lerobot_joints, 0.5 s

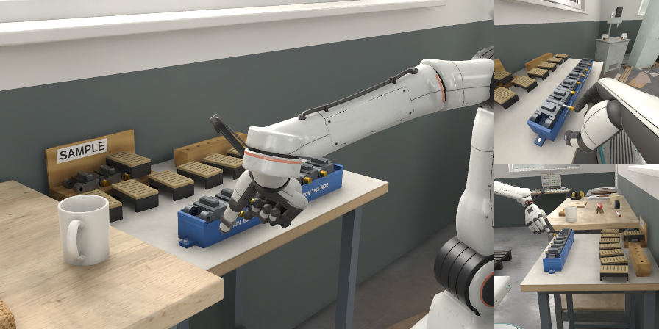R joints -60 -6 114 -82 111 129, 437 232 64, 57 5 -82, 8 -100 0, 31, tips 21 30 177, 21 103 178, 9 62 105, -14 57 94, -30 56 84. Torso joints 253. Base. Camera -295 1050 538, 63 -71 -32, -75 -66 2
{"j1.pos": -60.0, "j2.pos": -5.8, "j3.pos": 114.1, "j4.pos": -81.9, "j5.pos": 110.8, "j6.pos": 128.9, "grip.pos": 23, "thumb_x.pos": 21.2, "thumb_y.pos": 29.9, "thumb_z.pos": 176.8, "index_x.pos": 21.4, "index_y.pos": 103.3, "index_z.pos": 177.6, "middle_x.pos": 8.7, "middle_y.pos": 61.8, "middle_z.pos": 105.2, "ring_x.pos": -14.3, "ring_y.pos": 57.2, "ring_z.pos": 94.0, "little_x.pos": -30.2, "little_y.pos": 55.6, "little_z.pos": 84.4, "t1.pos": 253.1, "forward.pos": 0.0, "left.pos": 0.0, "turn_left.pos": 0.0}

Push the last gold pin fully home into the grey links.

{"j1.pos": -55.0, "j2.pos": -2.1, "j3.pos": 110.2, "j4.pos": -81.0, "j5.pos": 107.2, "j6.pos": 127.1, "grip.pos": 23, "thumb_x.pos": 21.4, "thumb_y.pos": 30.2, "thumb_z.pos": 176.8, "index_x.pos": 21.0, "index_y.pos": 101.9, "index_z.pos": 178.2, "middle_x.pos": 8.6, "middle_y.pos": 62.0, "middle_z.pos": 105.6, "ring_x.pos": -14.4, "ring_y.pos": 57.2, "ring_z.pos": 94.1, "little_x.pos": -30.4, "little_y.pos": 55.7, "little_z.pos": 84.4, "t1.pos": 253.1, "forward.pos": 0.0, "left.pos": 0.0, "turn_left.pos": 0.0}
